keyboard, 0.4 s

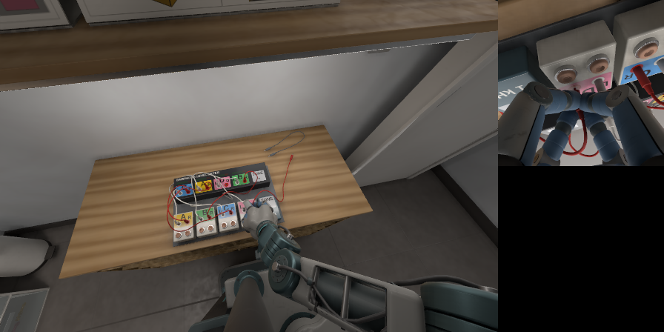R 12 625 174, -23 77 59, -60 -59 54, 5, tips 0 -11 155, 7 0 155, 0 13 157, -15 0 160. Base. Head 78 60. Camera 697, 0 87 50, 100 0 0

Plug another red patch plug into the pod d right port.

> f9 x5 thumb 0 4 -4 index -5 0 -7 middle 0 -5 -7 ring 5 0 -8
